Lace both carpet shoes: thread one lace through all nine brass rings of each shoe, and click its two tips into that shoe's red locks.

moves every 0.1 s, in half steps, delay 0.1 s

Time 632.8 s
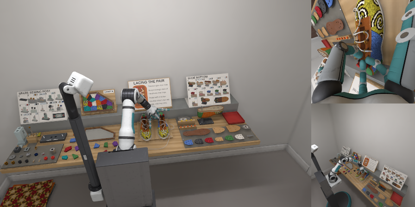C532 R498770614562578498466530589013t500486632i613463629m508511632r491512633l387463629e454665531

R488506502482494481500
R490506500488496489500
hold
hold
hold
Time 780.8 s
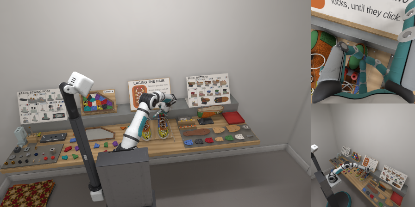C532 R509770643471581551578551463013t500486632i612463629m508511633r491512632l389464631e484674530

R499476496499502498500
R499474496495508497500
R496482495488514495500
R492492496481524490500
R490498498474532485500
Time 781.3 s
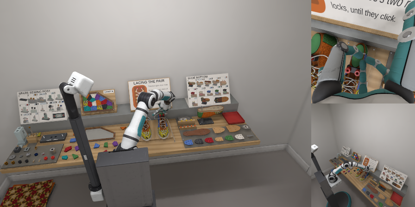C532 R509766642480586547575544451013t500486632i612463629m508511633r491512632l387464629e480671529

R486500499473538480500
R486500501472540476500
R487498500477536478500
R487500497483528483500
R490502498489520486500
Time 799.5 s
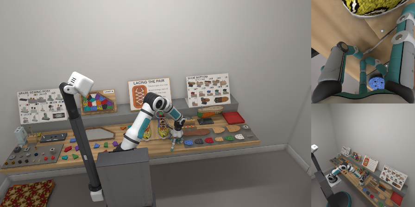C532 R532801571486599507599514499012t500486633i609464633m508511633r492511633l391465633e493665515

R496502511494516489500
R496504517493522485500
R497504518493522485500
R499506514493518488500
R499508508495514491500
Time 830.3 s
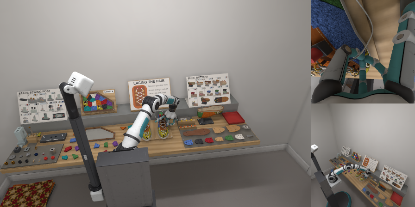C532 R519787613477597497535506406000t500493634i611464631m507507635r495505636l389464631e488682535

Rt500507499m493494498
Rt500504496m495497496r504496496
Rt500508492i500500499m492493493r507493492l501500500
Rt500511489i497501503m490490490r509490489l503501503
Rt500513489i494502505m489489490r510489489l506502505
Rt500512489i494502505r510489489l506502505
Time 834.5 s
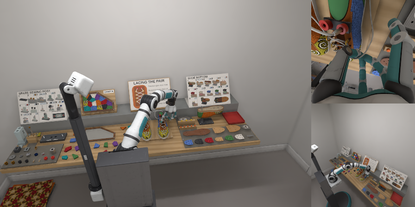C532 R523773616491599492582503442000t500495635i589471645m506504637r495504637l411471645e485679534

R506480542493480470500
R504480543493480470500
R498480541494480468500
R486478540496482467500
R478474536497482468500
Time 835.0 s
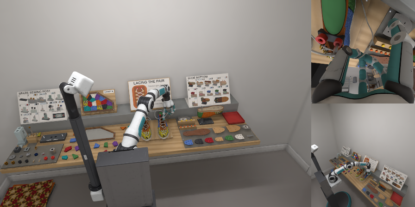C532 R525767629524596487588473460000t500495635i589471645m506504637r495504637l411471645e476687542

R476476530500482474500
R477480522502484483500
R477482514502484490500
R479484509502484493500
R481484508503486495500
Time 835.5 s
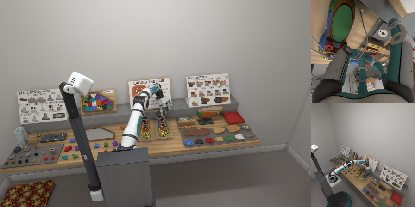C532 R519762635540591492588460474000t500495635i589471645m506504637r495504637l411471645e469684543

R479486509503486495500
R478484508503486495500
R479484509503486495500
R481484508503486495500
R484484506503488495500
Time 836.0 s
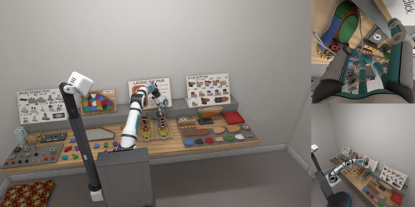C532 R514759638544590500588456483000t500495635i589471645m506504637r495504637l411471645e466680541

R488482505501490494500
R494482502501492494500
R498484501499494496500
R500488500500496497500
hold
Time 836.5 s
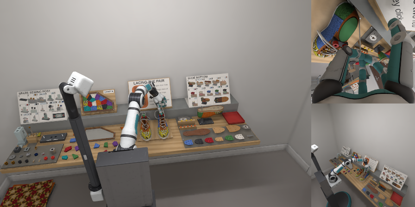C532 R512755640549587504587452490000t500494635i589471645m506504637r495504637l411471645e464676540

hold
hold
hold
hold
hold
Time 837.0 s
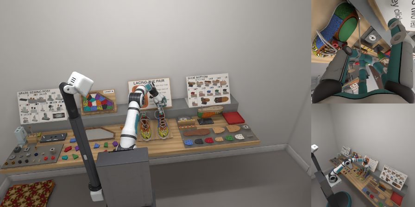C532 R512755640549587504587452490000t500494635i589471645m506504637r495504637l411471645e463676539

hold
hold
hold
hold
hold
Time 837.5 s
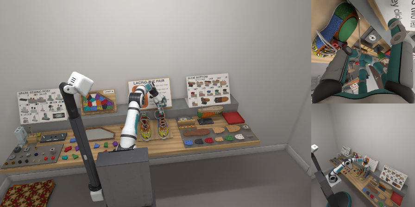C532 R512755640549587504587452490000t500494635i589471645m506504637r495504637l411471645e463676539

hold
hold
hold
hold
hold
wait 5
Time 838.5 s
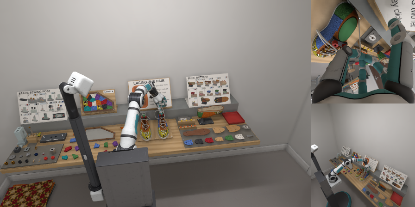C532 R512755640549587504587452490000t500494635i589471645m506504637r495504637l411471645e463676539

hold
hold
hold
hold
hold
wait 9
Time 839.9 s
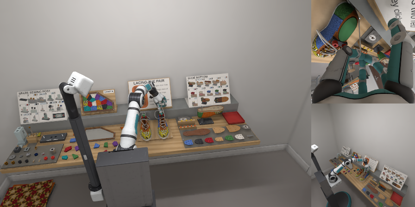C532 R512755640549587504587452490000t500494635i589471645m506504637r495504637l411471645e463676539

hold
hold
hold
hold
hold
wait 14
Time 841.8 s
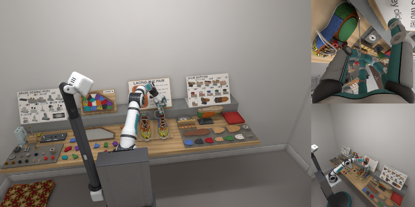C532 R512755640549587504587452490000t500494635i589471645m506504637r495504637l411471645e463676539

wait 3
R500492500500498500500
R498486501500496497500
R497482503500496497500
R497482503500496497500
R498482501500496497500
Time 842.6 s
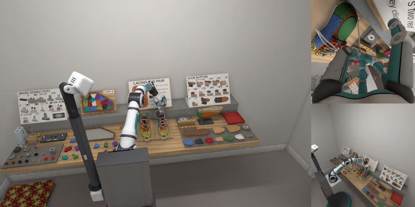C532 R512753640550587505587451492000t500494635i589471645m506504637r495504637l411471645e463676539

R497484500499496496500
R497488500
hold
hold
hold
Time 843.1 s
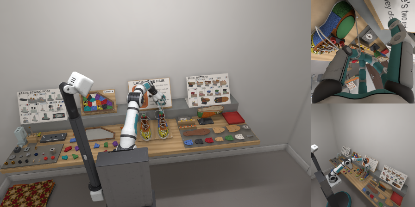C532 R512751641552585506585448495000t500494635i589471645m506504637r495504637l411471645e462675539

hold
hold
hold
hold
hold
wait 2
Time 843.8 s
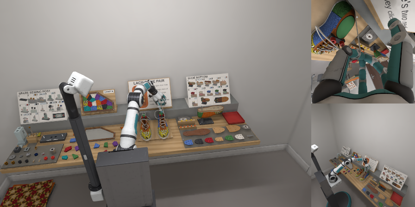C532 R512751641552585506585448495000t500494635i589471645m506504637r495504637l411471645e462675539

hold
hold
hold
hold
hold
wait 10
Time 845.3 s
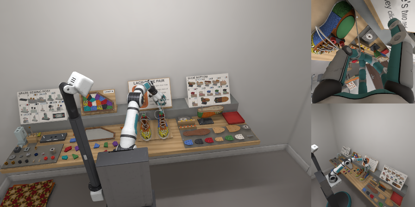C532 R512751641552585506585448495000t500494635i589471645m506504637r495504637l411471645e462675539

hold
hold
hold
hold
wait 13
R500490497
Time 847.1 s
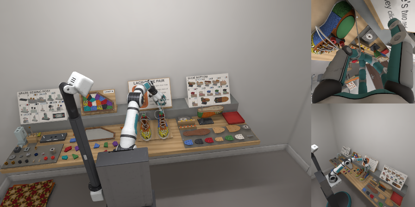C532 R512751641552585506585448495000t500494635i589471645m506504637r495504637l411471645e462675539

R500482500
R500476500500498500500
R500474500
R500474500503498500500
R501474502
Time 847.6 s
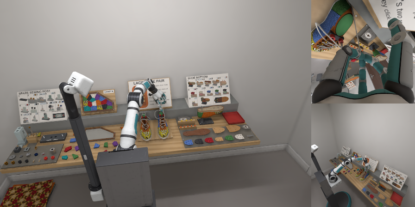C532 R512746642552585507585448496000t500494635i589471645m506504637r495504637l411471645e462674538

R503474500
R504474499500502500500
R506474498500504500500
R507474499503504500500
R507474499503504500500
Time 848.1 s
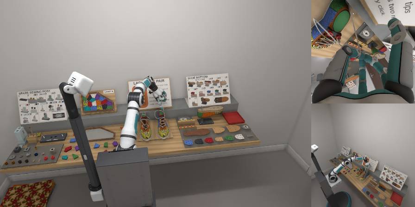C532 R513740642552585507585448494000t500494635i589471645m506504637r495504637l411471645e463674538

R507476499501504502500
hold
R500494497500502500500
hold
hold
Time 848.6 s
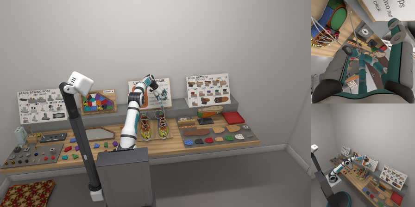C532 R514738642552585506585448492000t500494635i589471645m506504637r495504637l411471645e463675538

R500496497
hold
hold
hold
hold
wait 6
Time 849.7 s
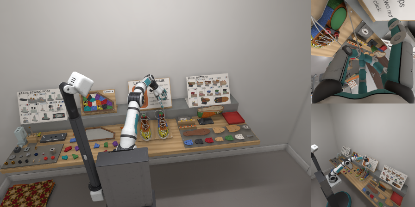C532 R514737642552585506585448492000t500494635i589471645m506504637r495504637l411471645e463675539

hold
hold
hold
hold
hold
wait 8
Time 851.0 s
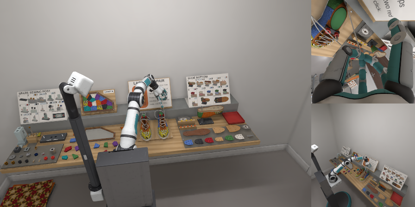C532 R514737642552585506585448492000t500494635i589471645m506504637r495504637l411471645e463675538

hold
hold
hold
hold
hold
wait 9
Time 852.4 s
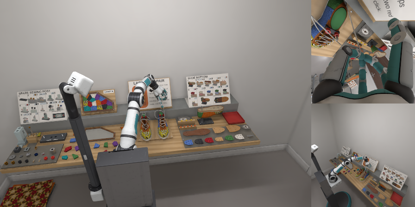C532 R514737642552585506585448492000t500494635i589471645m506504637r495504637l411471645e463675538

hold
hold
hold
hold
hold
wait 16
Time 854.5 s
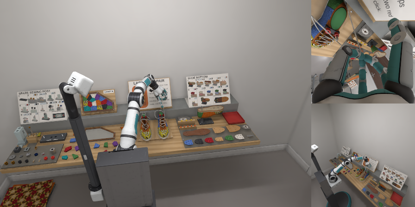C532 R514737642552585506585448492000t500494635i589471645m506504637r495504637l411471645e463675538

hold
hold
hold
hold
hold
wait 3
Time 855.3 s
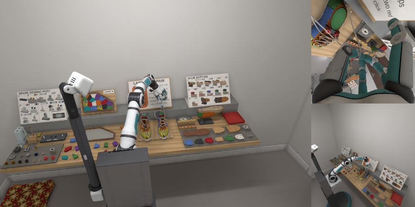C532 R514737642552585506585448492000t500494635i589471645m506504637r495504637l411471645e463675538

hold
hold
hold
hold
hold
